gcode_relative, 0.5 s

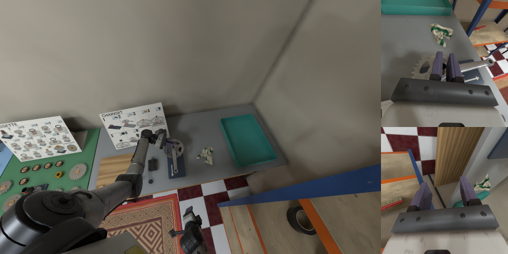R 205 18 90, 41 24 -88, 34 86 39, 60. L 451 359 155, 42 -85 -31, -90 -45 0, 12. Base. Head 35 57. Camera 217 40 949, 44 31 -84, 58 -81 0

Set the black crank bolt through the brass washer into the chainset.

T2 G91 G1 X0.6 Y-0.7 Z-9.9 A0.0 B0.0 C0.0 S8.3
